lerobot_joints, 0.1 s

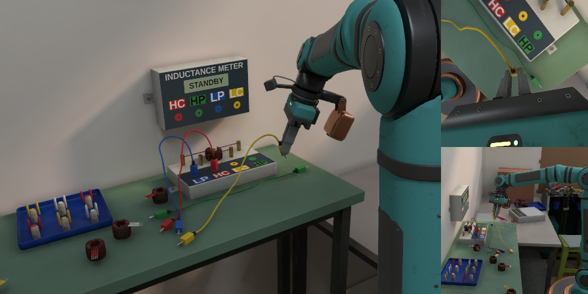R joints 40 4 101 21 75 83, 598 -343 96, 23 25 -94, 78 -63 2, 13. Camera -65 363 488, 74 -56 -37, -63 -78 -6
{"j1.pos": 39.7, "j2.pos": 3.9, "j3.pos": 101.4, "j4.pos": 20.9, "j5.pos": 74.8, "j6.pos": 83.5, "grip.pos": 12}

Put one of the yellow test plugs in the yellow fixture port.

{"j1.pos": 38.2, "j2.pos": 3.6, "j3.pos": 105.1, "j4.pos": 35.7, "j5.pos": 64.2, "j6.pos": 93.9, "grip.pos": 0}
